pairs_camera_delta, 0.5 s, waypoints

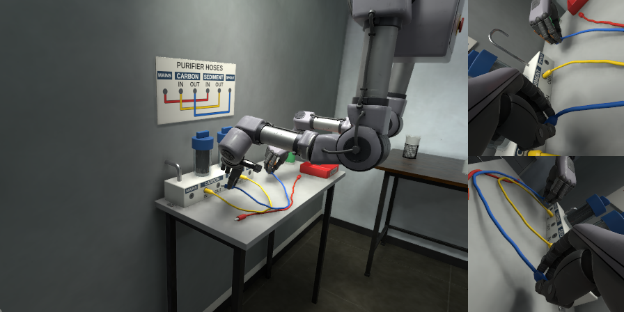R 153 60 1186, -40 87 30, -72 -9 -69, 7, tips 14 34 123, 21 58 125, 5 55 124, -12 43 55, -28 41 50. L -8 96 961, -26 84 49, -25 43 -87, 6, tips 12 -35 123, 21 -57 125, 5 -56 124, -12 -43 56, -28 -40 51. Base. Camera 421, 4 -96 -27

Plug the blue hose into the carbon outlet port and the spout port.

R: position x=-33 y=+8 z=-20 rotation rx=-0.1 ry=-14.4 rz=-1.2 grip=-7 thumb thumb_x=+6 thumb_y=+28 thumb_z=-12 index index_x=-2 index_y=-20 index_z=-8 middle middle_x=+0 middle_y=-13 middle_z=-7 ring ring_x=+0 ring_y=-1 ring_z=+1 little little_x=+0 little_y=+0 little_z=+0 | L: position x=-4 y=+5 z=+39 rotation rx=+0.8 ry=+20.6 rz=+6.4 grip=-6 thumb thumb_x=+10 thumb_y=-40 thumb_z=-22 index index_x=-2 index_y=+25 index_z=-13 middle middle_x=+0 middle_y=+17 middle_z=-10 ring ring_x=+0 ring_y=+0 ring_z=+0 little little_x=+0 little_y=+0 little_z=+0 | base forward=+0 left=+0 turn_left=+0.0
